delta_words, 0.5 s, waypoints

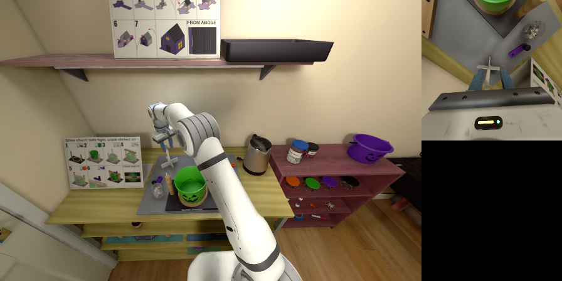R -242 516 600, 2 100 0, -66 2 -75, 36. Base. Camera 728, 0 61 79, 100 0 0

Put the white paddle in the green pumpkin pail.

R left 38 up 8 away 65 cw 11 tipleft 1
